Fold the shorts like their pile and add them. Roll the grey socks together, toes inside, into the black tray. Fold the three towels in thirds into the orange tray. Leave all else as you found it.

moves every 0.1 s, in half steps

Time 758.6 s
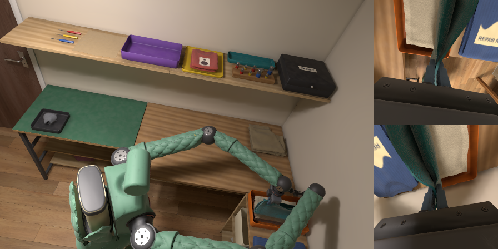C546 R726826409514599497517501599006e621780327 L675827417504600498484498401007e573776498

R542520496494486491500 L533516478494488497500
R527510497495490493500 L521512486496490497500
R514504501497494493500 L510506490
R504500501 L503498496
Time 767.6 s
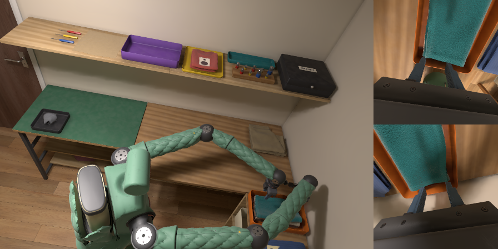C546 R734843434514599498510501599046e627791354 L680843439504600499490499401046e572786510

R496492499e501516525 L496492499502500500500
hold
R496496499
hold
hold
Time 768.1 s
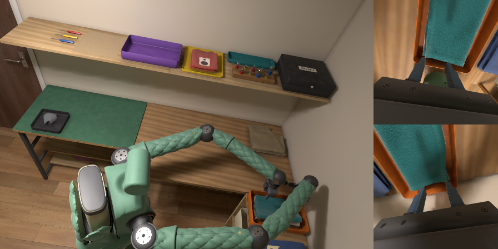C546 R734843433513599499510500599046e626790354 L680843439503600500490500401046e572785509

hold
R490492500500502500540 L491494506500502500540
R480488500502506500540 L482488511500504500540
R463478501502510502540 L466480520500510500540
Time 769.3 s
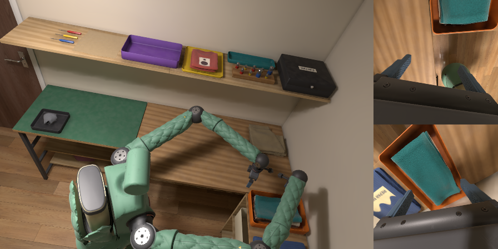C546 R702828433505600503545495589110e622780332 L651829459503600503459504409110e554775538

R424478504505522505500 L435476551504522503500e466502549
R424480504504522503500 L437480553502522500500e462502552
R424484504502522502500 L437482551502522500500
R424482504502522500500e491488482 L437482553502522500500
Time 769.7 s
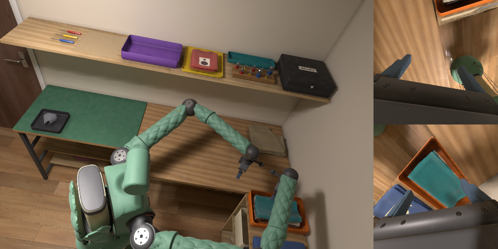C546 R688825434504600505558494581110e619777323 L639826469504600504445506417110e543773551

R426482504502520498500 L439482554502522498500
R424484502500520500500 L439482556502522498500
R422484504500520500500 L438484558500522500500e452510550
R422486504500520500500 L440486560500522500500
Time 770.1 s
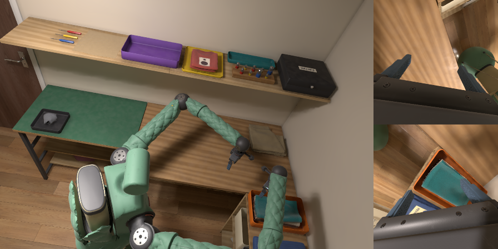C546 R670821435506600505571492570110e616773317 L625822482506600505431507428110e531773564

R422486504502522498500e492488488 L442486560502522498500
R422488506502522498500e491486492 L442488558502524498500
R422488504500520500500e493488495 L442486558502524500500
R422490506500520500500e496490499 L442488562502522500500
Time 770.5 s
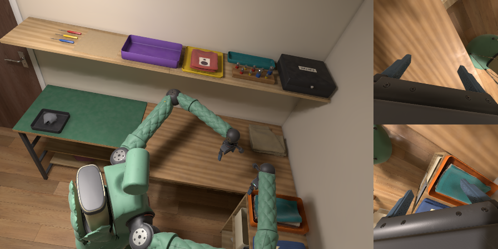C546 R653819436508600505582491557110e612769312 L613820495508600505419509442110e517775575

R424492506502520500500e496490499 L443492563500522498500
R430492505502518500500e496490501 L449494557500520498500
R438494503500514500500e497492504 L456494549502516500500
R455496502500510500500 L469496535502512500500
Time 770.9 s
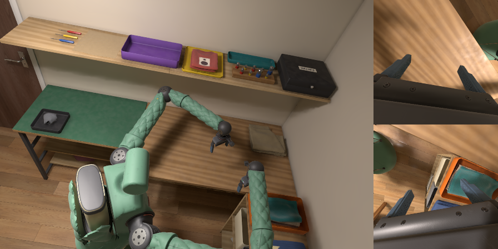C546 R639819437509599504588490546110e610766310 L602819507509599505412510454110e502779584

R473498501500508500500 L482496519500506500500
R488500500 L493498507500504500500
R496498499
hold
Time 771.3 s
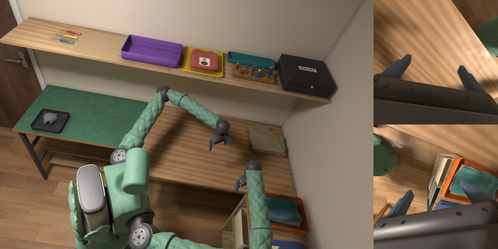C546 R636819437509599504589490544110e610765310 L601819509510599504411510456110e499780586

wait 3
R498498498
L500498498
R500498498
hold
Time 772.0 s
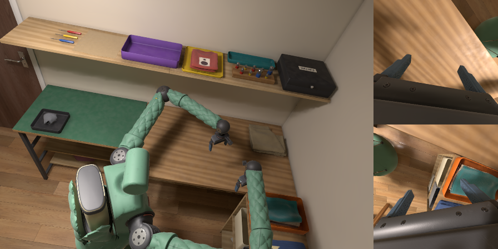C546 R637819437509599504589490544110e610765310 L601819509510599504411510456110e500780586

hold
hold
hold
hold
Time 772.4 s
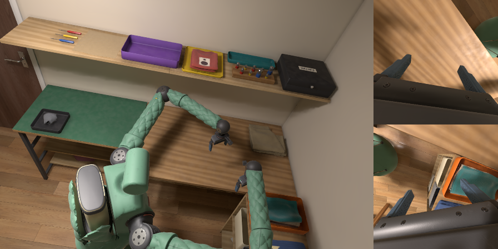C546 R637819437509599504589490544110e610765310 L601819509510599504411510456110e500780586

hold
hold
hold
hold
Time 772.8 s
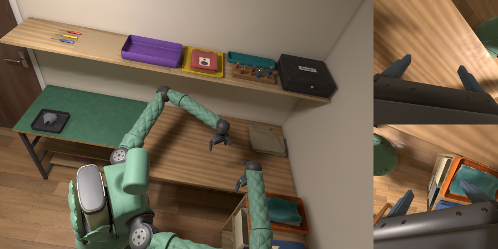C546 R637819437509599504589490544110e610765310 L601819509510599504411510456110e500780586

done
